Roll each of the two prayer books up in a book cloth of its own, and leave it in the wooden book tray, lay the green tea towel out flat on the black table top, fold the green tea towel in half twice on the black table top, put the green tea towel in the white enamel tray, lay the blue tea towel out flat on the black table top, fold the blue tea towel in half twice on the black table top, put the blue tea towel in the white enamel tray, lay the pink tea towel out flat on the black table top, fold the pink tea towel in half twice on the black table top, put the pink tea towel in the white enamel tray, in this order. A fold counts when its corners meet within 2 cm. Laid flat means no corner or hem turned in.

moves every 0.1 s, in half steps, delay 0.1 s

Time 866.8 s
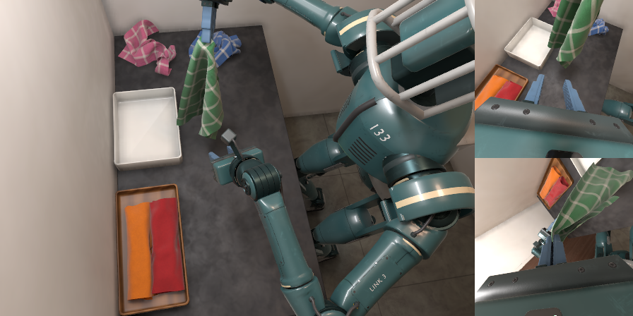C565 R494658392492567427533571562002e532680464 L503705347465571561591508541038e553689248

hold
hold
hold
hold
hold
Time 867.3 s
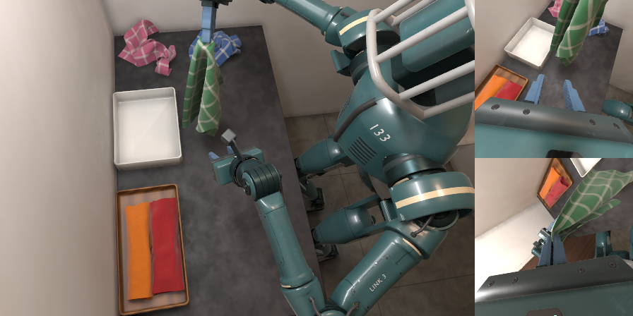C565 R494658392492567427533571562002e532680464 L503705347465571561591508541038e553689248

hold
hold
hold
hold
hold
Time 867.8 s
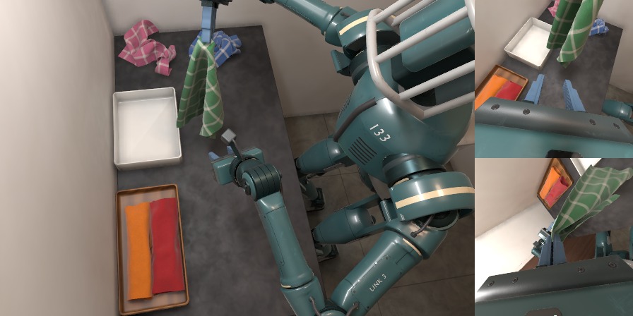C565 R494658392492567427533571562002e532680464 L503705347465571561591508541038e553689248

R500500500501496504500 L500502500
R500500500503492508500 L500506502502500500500
R500500500504490512500 L500508502504500499500
R500498500504488512500 L500510502
R500498500504486514500 L501510504504500501500
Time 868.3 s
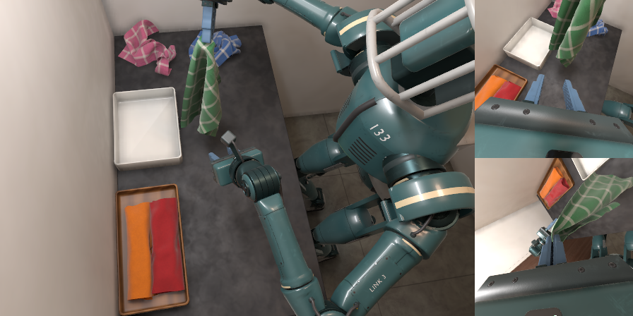C565 R494658392493569428521572566002e532679464 L503707348465570563591507542038e554690248

R500498500504484516500 L501512504
R500500502504484516500 L500512502504498501500
R500500502504482516500 L501512504504498501500
R500498500504480518500 L501514504506500501500
R500498500505480520500 L501514504506500501500
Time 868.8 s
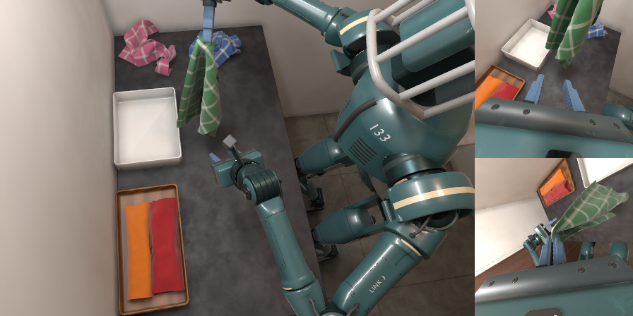C565 R494657393494570429501571570002e530679462 L503710349464567566590507542038e555694247

R500498500505478520500 L501514504504500501500
R500498500505476520500e503490504 L501514504504500501500
R500500500505476522500e508480511 L501514504504500501500
R500498502505476522500 L501512504504500501500
R500498502505476522500 L501512504506500501500
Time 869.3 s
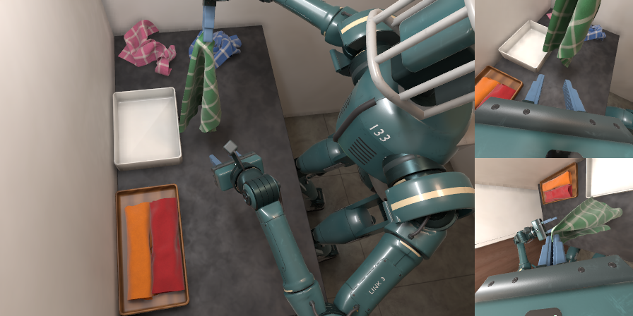C565 R494657393495573431469564570002e530676462 L503714350463563569590506543038e557697247

R498498500505474522500 L500512502
R500498500505474522500e498492498 L501512504504500501500
R500500502505474522500e502486502 L501514504506500501500
R500498502505472524500 L501514504506498501500
R500498500505472524500e500486500 L500514502504498501500
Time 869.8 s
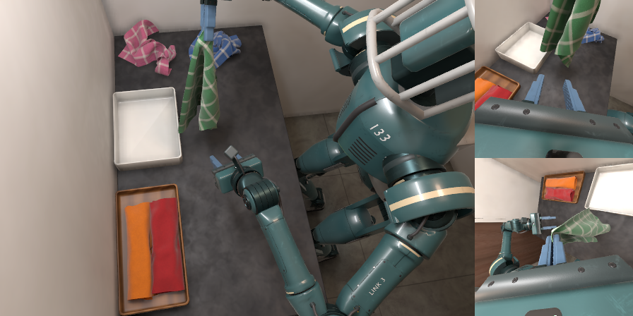C565 R494657393496575434442553562002e530675461 L504717351462559571590504544038e559701247

R500498500505472522500e505480505 L500512502504500501500
R500498502505472522500 L503512504504500501500
R500500500505472522500 L503514504504500499500
R500498500505472522500e500492498 L501514504506500501500
R500498500503474520500e507484507 L500514502506500501500
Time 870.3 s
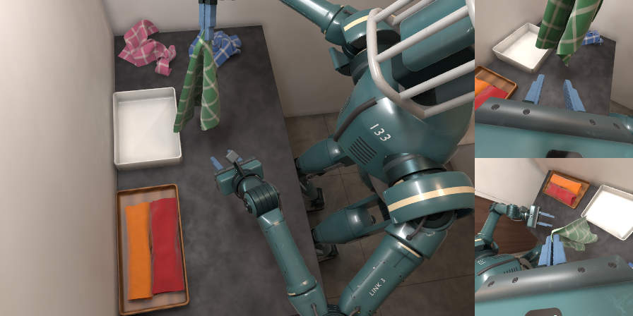C565 R494656393498577437417534544002e530671461 L504722352462555574590503544038e561704246

R500498502503474520500 L500512502504500501500
R500498502505474520500 L500510502504500501500
R500500500504474518500e497492496 L503514504504500499500
R500498500502474516500e505486503 L500514502504500499500
R500498502502476516500 L501512504506500501500
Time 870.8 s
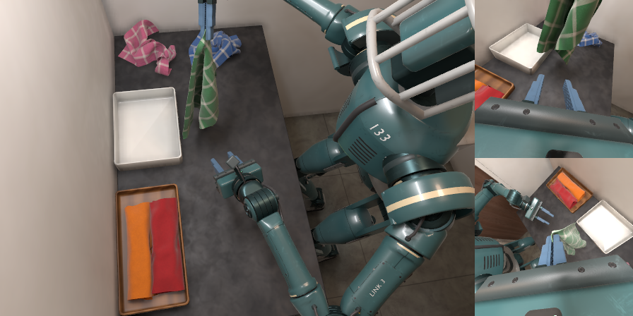C565 R494656393500579439405519525002e530668462 L504724352461552576590502544038e563706246

R498498502502478516500 L502514502506500501500
R500498500504478516500e500490498 L500512502506500501500
R500500500504478514500e507484505 L500512502504500501500
R500500500502480514500 L503512504504500501500
R500500500502482512500 L502512502504498501500
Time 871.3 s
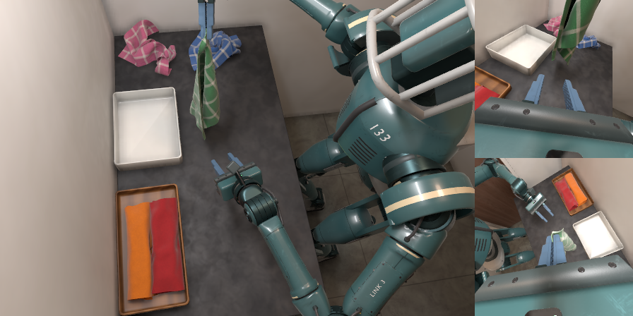C565 R494656394501581441400504503002e531666462 L504728353460547579590501545038e566709246

R500500500501484510500 L500510502504498501500
R500498500501486508500 L500508502504500501500
R500498500501488508500 L500508502
R500498500501490508500 L500508502502500500500
R500500500501492506500e502492502 L500504502502500500500
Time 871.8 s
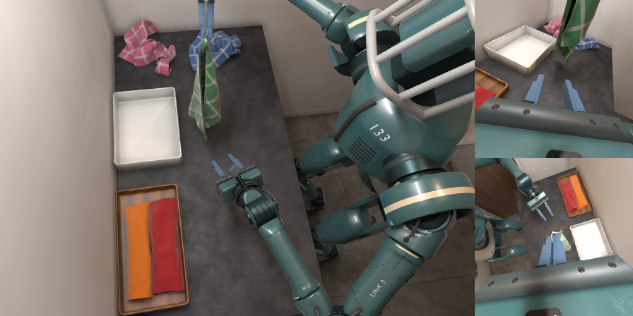C565 R494655393502581442400496492002e530666460 L504730354460545580589500545038e567711246

L500502500502500500500
hold
hold
hold
hold
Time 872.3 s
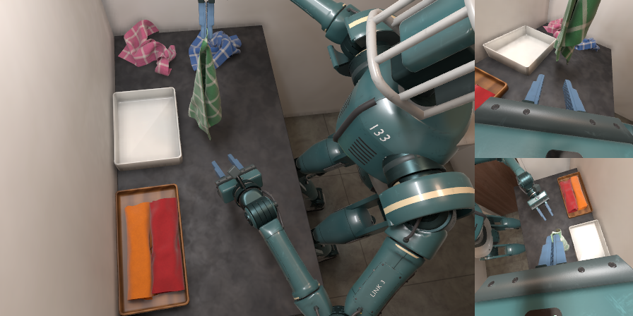C565 R494656394502582442401495491002e530665461 L504730354460544580589500545038e567712246

hold
hold
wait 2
L499500504502502500500
L497500508502504502500
L496500513502504502500
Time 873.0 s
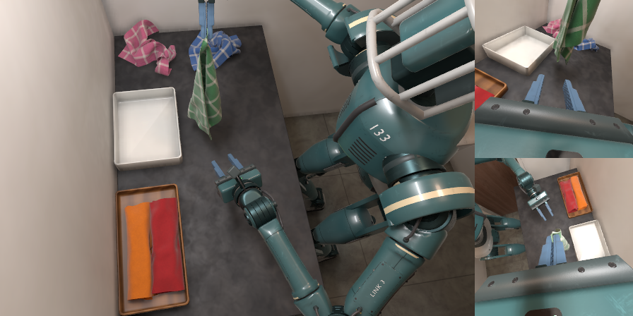C565 R494656394502582442401495491002e530665461 L504730354461543581590500544038e567712247

L494500515504506501497
L492500517504508501500e485494508
L490500517504508501500e483494510
L491498519506506501500e486500514
L493500521506506501497
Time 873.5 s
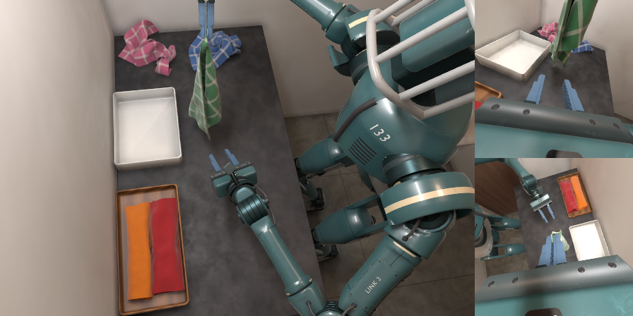C565 R494655394502582442401495491002e530665461 L502730360465538586593499538032e563711249

L493500521506508503500
L491500519506508503500
L490500517505508503500
L492500517505508503497
L494500517504506501500
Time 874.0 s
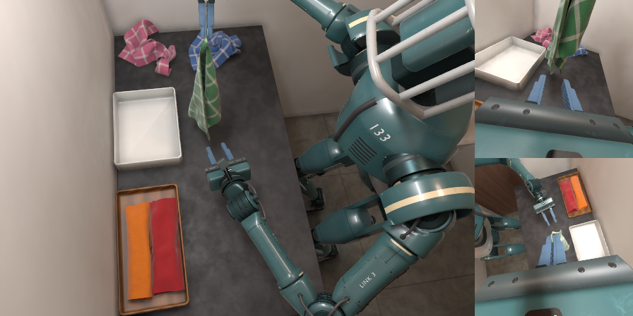C565 R494656394502582442401495491002e530665461 L499730365471533590595500531029e560714254

L494500515504504501500
L495500511504504501500
L497500506
L499500504
hold
